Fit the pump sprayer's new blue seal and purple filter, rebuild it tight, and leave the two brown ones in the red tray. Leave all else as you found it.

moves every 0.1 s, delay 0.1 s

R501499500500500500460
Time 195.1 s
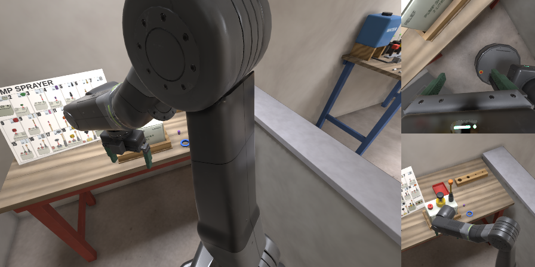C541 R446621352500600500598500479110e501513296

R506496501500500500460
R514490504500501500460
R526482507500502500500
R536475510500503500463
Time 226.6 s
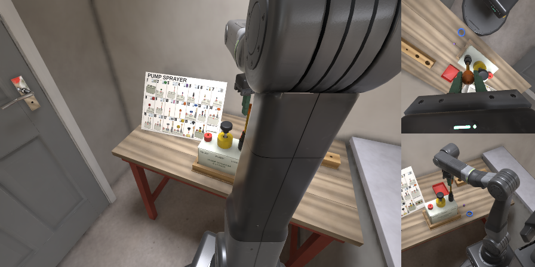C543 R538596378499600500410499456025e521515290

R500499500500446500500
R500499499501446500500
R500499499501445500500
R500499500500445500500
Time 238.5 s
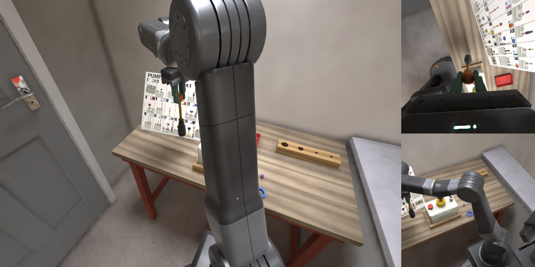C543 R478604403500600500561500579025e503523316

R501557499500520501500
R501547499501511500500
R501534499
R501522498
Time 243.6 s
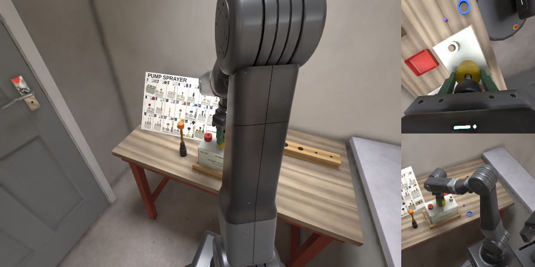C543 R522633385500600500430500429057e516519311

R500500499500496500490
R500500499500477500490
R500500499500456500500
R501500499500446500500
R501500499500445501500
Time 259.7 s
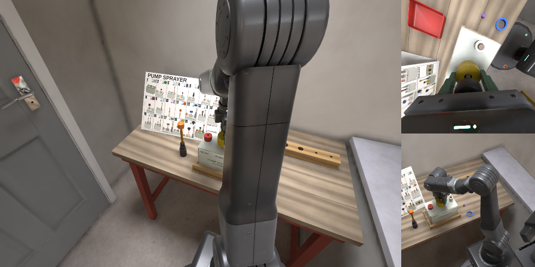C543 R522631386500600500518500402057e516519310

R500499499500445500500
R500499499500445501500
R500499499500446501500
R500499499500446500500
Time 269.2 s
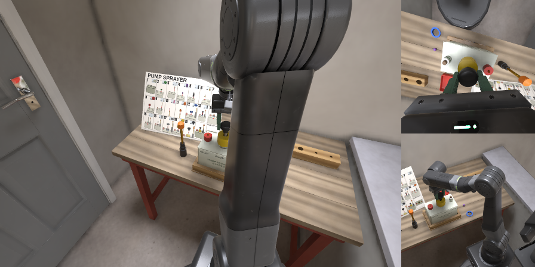C543 R521619386500600500400500506042e517517304

R501494499500500500490
R501487500500500500490
R500477500
R500470499
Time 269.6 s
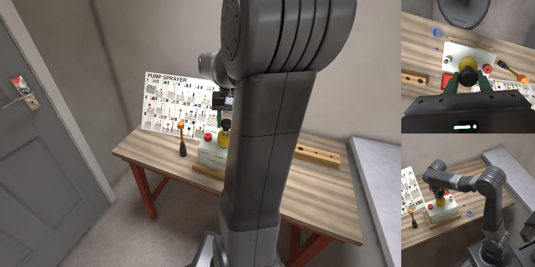C543 R521616386500600500400500506042e518517303

R500468499
R500470499
R500478499
R501486499
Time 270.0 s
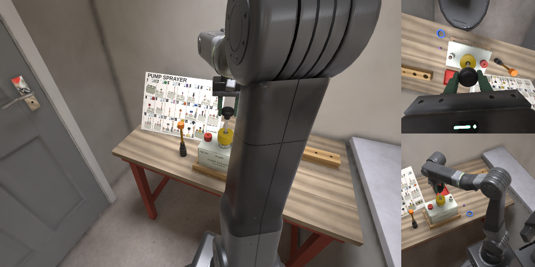C543 R521602385500600500400500506042e518516298

R501491500
R500494500
hold
hold
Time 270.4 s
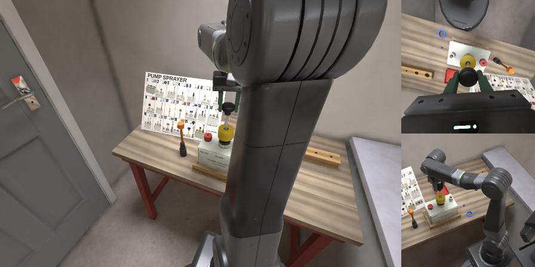C543 R521599386500600500400500506042e518516297

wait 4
R501490499
R502482500
R506479500501501501500
R513482502500504501500
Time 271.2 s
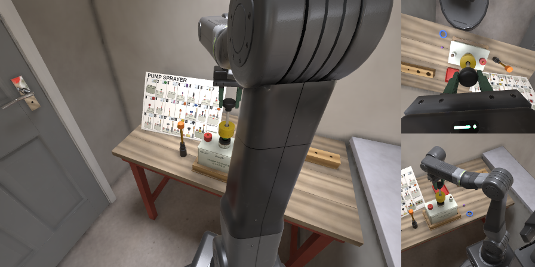C543 R522594386500600500400500506042e519516296

R525490504500513500500
R535500506500522500500
R539507507500533500500
R538511507500541499500
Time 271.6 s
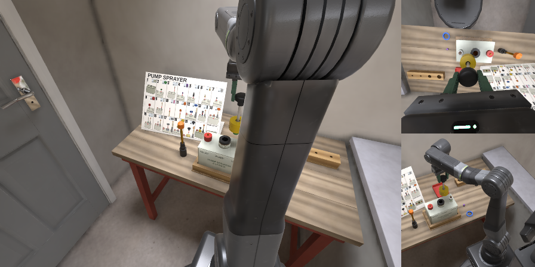C543 R534591388499600500405499532042e520516297

R536513506500545499500
R535513506500546500500
R534513506500545500500
R534513506500545499500
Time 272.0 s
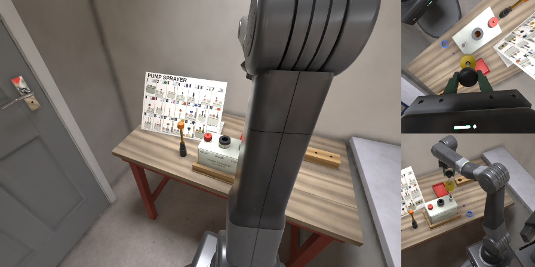C543 R550598391499600500447499585042e524517304

R534513505500546499500
R534513505500546500500
R534513506500545500500
R534513506500545500500
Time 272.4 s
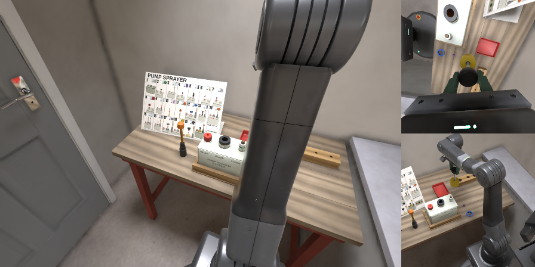C543 R565604394499600500514500599042e528520311

R534513505500546500500
R534512506500546499500
R534513506500546499500
R533513505500546500500
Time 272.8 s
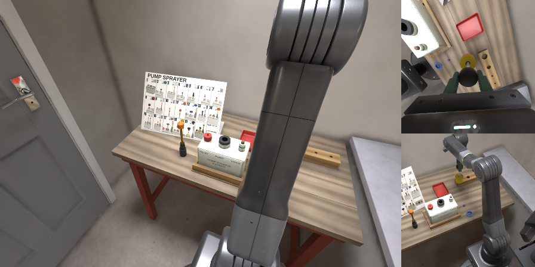C543 R580610397500600500575500566042e535523319

R533513505500545500500
R534513506500545500500
R536514506500544500500
R538514506500541500500
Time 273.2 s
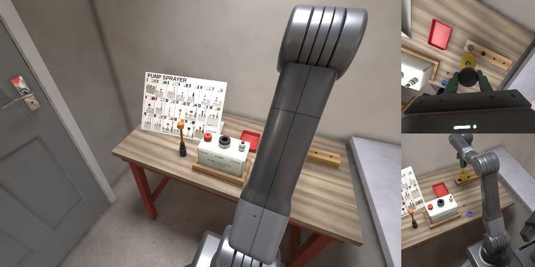C543 R595616400499600500600501502042e543528327

R536514506500530499500
R532514505500519499500
R521512503500510500500
R510510502
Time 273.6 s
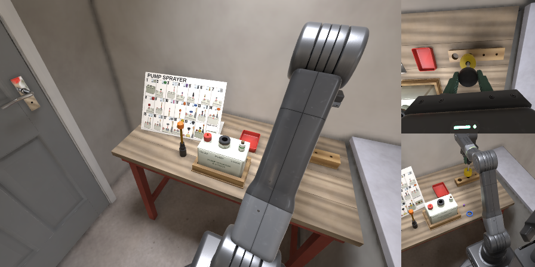C543 R610623403500600500593500462042e552536335

R503506500501501499500
R500503500
hold
R499500499
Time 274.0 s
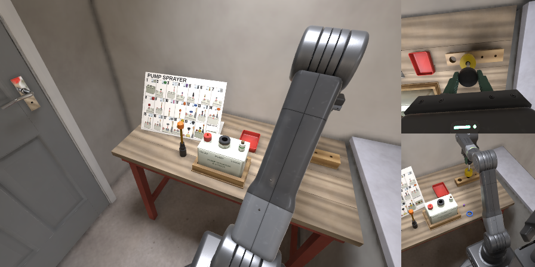C543 R612626403500600501592500461042e554537336

hold
hold
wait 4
R498498500
hold
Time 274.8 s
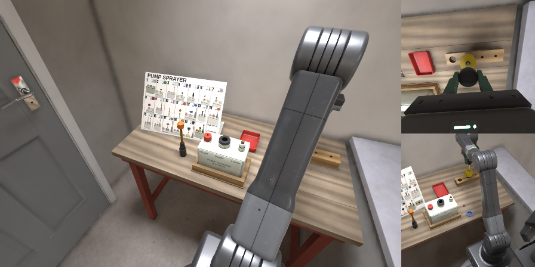C543 R612626403500600500592500461042e554537336

R499499499
hold
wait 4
R500503500
R500506501499500500500
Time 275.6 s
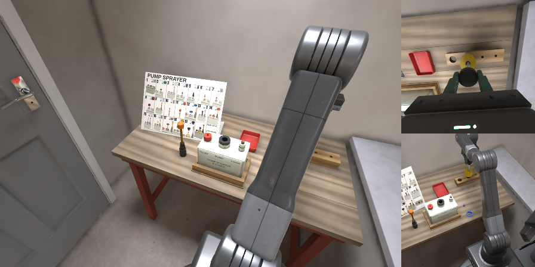C543 R612626403500600501592500461042e554537336

R500506501
R500504500
R500504499
R499504499
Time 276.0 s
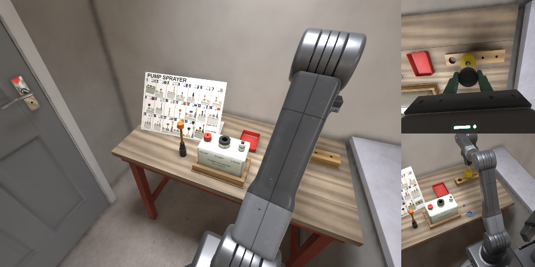C543 R612628404500600499592500461042e555539338

R499502499
hold
hold
R499506499
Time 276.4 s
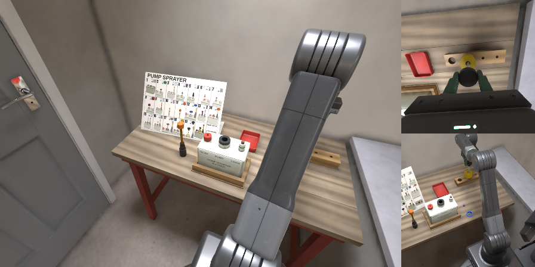C543 R612630404500600500592500461042e555539338

R499513500
R499515500
R500512499
R500508499
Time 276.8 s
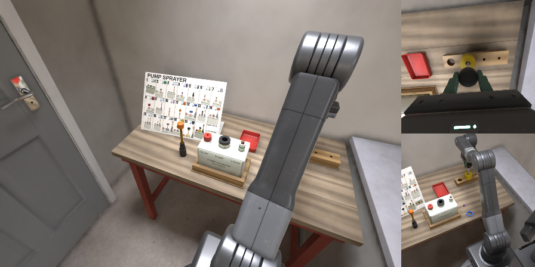C543 R612635404500600499592500461042e556540339

R499504499
R499502499
R499501499500500500516
hold
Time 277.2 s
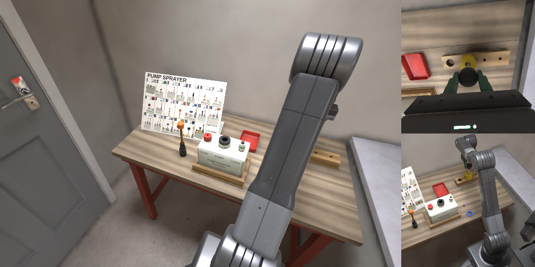C543 R612637404500600500592500461042e556541340

hold
hold
hold
hold
hold
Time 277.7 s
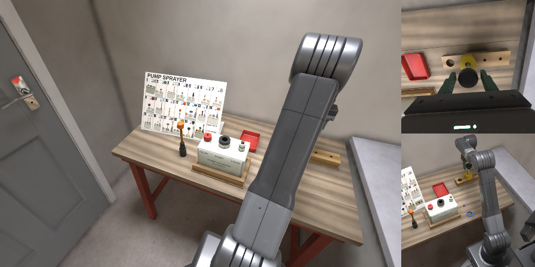C543 R612638404500600499592500461058e556541340

hold
R500485500
R498472499
R488471497
R476477495
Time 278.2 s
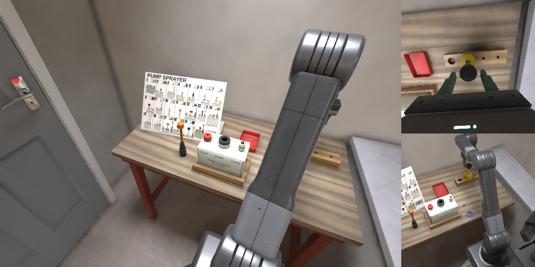C543 R611630403500600500592500461058e555539338

R463485492
R452492490
R448496489
R447497489
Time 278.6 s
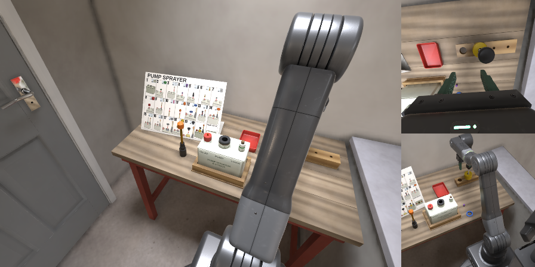C543 R594625400500600500592500461058e546531332

R447498489
R448498489
R448497489
R448497489
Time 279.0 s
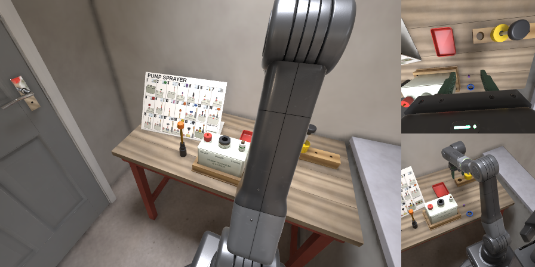C543 R571624396500600500592499461058e534525323

R448497489
R448498489
R448498488
R448499489
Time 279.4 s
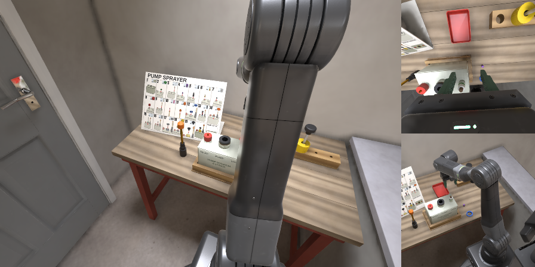C543 R548623391500600500592499461058e525520314

R448502489
R451508489
R462516492
R475522495
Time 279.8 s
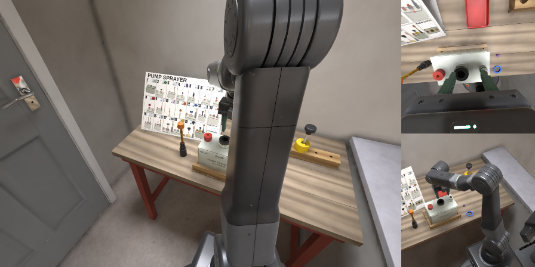C543 R526626386501600500592499461058e519518308

R488519497
R497510499
R501505499
R501504499
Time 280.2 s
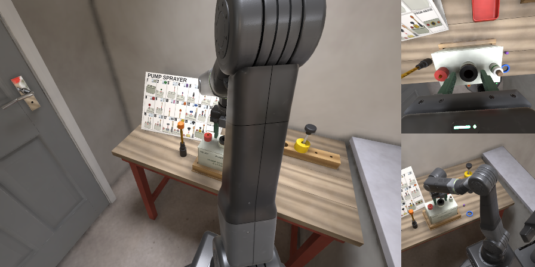C543 R521633386500600499592500461058e516519311

hold
R500501500
hold
hold
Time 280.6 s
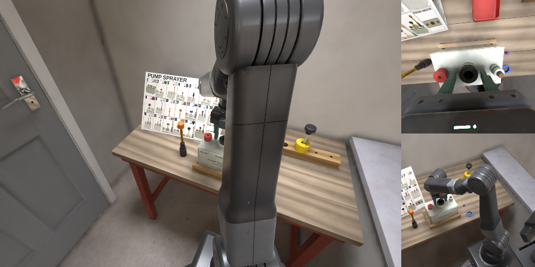C543 R521634386500600499592500461058e516520312

hold
hold
hold
R501499499
hold
hold
R501500499
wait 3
R501500499501500500460
R501500499501500500460
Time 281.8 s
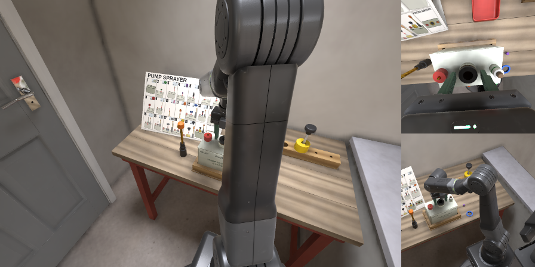C543 R522634386500600500592500461058e516520312

R500500499500500500460
R500500499
R500500499500500500460
R500500499500500500490
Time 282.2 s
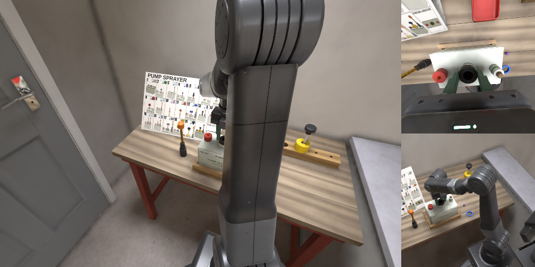C543 R522634385500600500592500461044e516520312

R500499499500500500490
R501494499500500500490
R501487499
R500477499
R500468499
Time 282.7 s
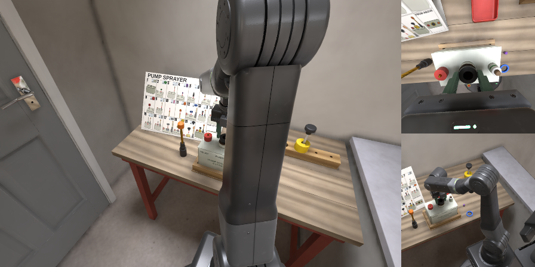C543 R522630385500600500592500461044e517519310

R500463499
R501461499
R501462499
R501465500
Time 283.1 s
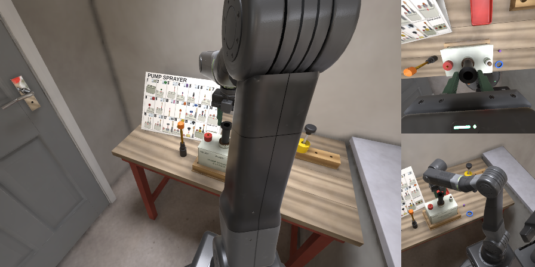C543 R522614385500600500592500461044e518517302

R506472502
R514480504500501500500
R527492508500504500500
R539503512500508500500
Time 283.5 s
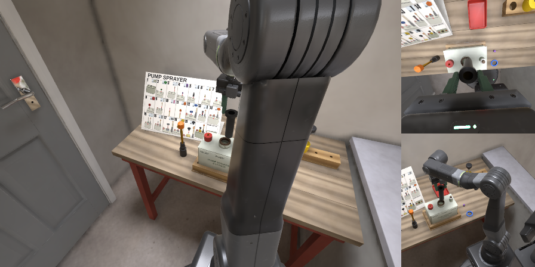C543 R526603387500600500591500460044e519516299

R545513515500511500500
R547519516500514500500
R547521516500515499500
R548521515501515499500
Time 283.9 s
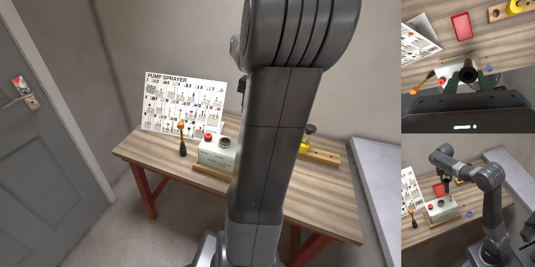C543 R546609394499600499582501443044e523518308

R547521515501515499500
R547522514500515500500
R547522515500516500500
R547521515501516499500
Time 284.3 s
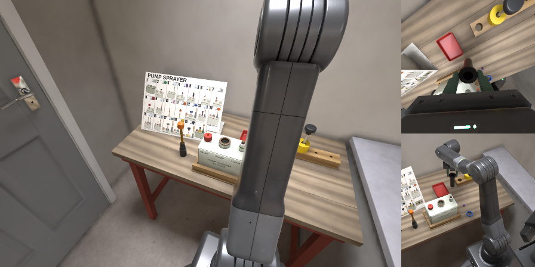C543 R567619401499600500567501426044e531523321

R546521515501515499500
R546521515500513499500
R542520514500510499500
R536518511501507500500
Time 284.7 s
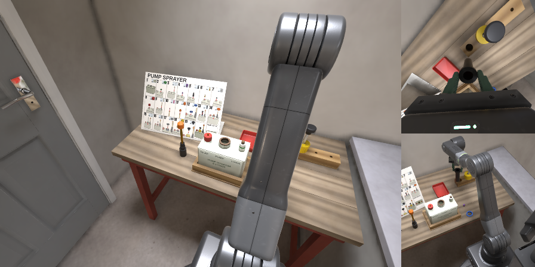C543 R587629408499600499550500413044e541532334

R523514507
R512510503500501499500
R504507501
R500504500
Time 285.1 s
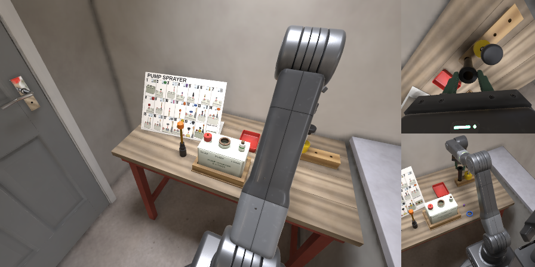C543 R596635410500600500546500411044e548538341

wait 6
R499499499
hold
hold
hold
R499500499
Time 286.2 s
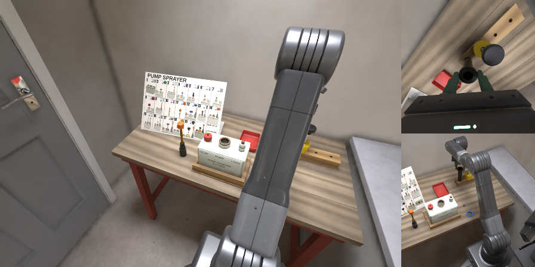C543 R596636411500600500546500411044e548538341

hold
hold
hold
R499503500
R499506500
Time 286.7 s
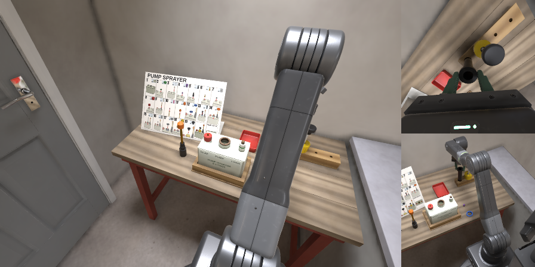C543 R596636411500600500546500411044e548538341

R499505500
R499503499
R499504499
R500505499
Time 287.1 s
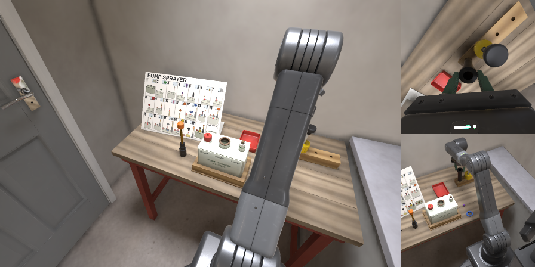C543 R596639411500600500546500411044e548539342

hold
hold
hold
R499506499
R499513499
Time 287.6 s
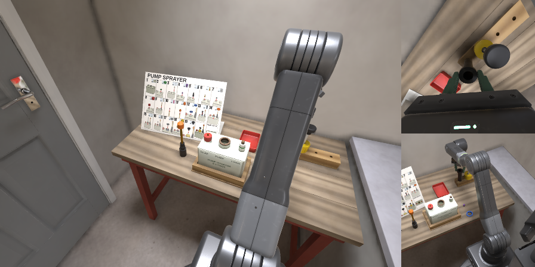C543 R596640411500600500546500411044e549540342

R499515500
R500513499
R500509499
R499504499
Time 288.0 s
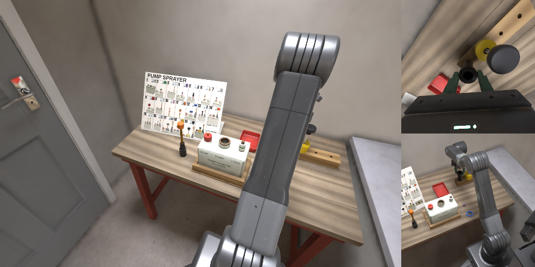C543 R596646411500600500546500411044e549542345

R499501499
R499500499500500500514
R500500500
hold
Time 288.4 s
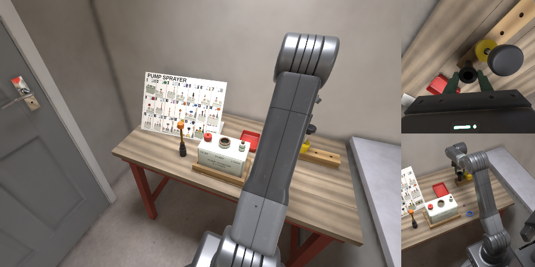C543 R596647411500600500546500411044e549542345

hold
hold
hold
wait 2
R499494499
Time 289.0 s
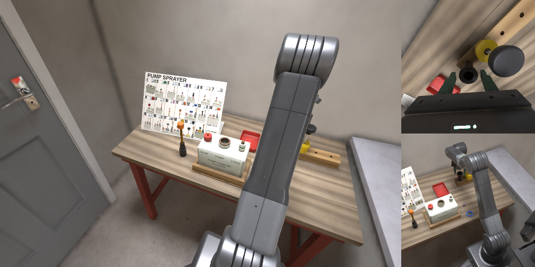C543 R596647411500600500546500411058e550542345

R497489498
R487484495501499500500
R474481490500497500500
R457478485500492500500
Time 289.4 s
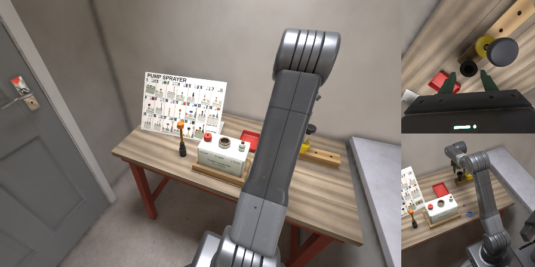C543 R592642409500600501547501412058e547539343

R444477481500487500500
R438477478500483500500
R437477478500481500500
R437477479500481500500
